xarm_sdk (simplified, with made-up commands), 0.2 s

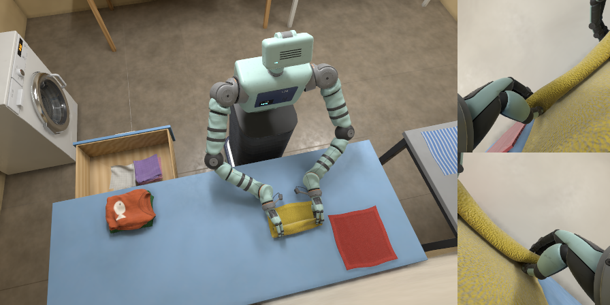R 658 -101 824, 74 8 -67, 67 0 74, 19, tips 13 24 104, 18 56 105, 4 56 105. L 646 90 822, 74 -9 -67, -67 0 -74, 1, tips 14 -33 103, 18 -47 106, 3 -46 104. Base. Camera 808 -386 2147, -42 10 -90, 22 98 0
right.set_servo_cartesian([657.6, -101.5, 824.5, 131.9, -3.2, 93.5])
right.set_gripper_position(200)
right.move_thumb(12.8, 24.0, 104.1)
right.move_index(17.6, 55.6, 105.4)
right.move_middle(3.8, 55.7, 105.2)
left.set_servo_cartesian([645.9, 90.0, 821.6, -132.0, -3.5, -94.0])
left.set_gripper_position(12)
left.move_thumb(13.8, -32.8, 102.7)
left.move_index(18.3, -47.3, 105.8)
left.move_middle(3.3, -45.9, 104.4)
base.move(0.0, 0.0, 0.0)

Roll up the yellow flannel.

right.set_servo_cartesian([657.7, -107.1, 825.8, 131.9, -3.2, 93.5])
right.set_gripper_position(224)
right.move_thumb(12.6, 21.8, 104.5)
right.move_index(17.5, 55.5, 105.4)
right.move_middle(3.8, 55.8, 105.2)
left.set_servo_cartesian([646.3, 90.2, 821.1, -132.0, -3.5, -94.0])
left.set_gripper_position(0)
left.move_thumb(14.2, -44.2, 98.2)
left.move_index(17.0, -35.6, 101.2)
left.move_middle(3.8, -42.1, 102.4)
base.move(0.0, -0.1, 0.0)
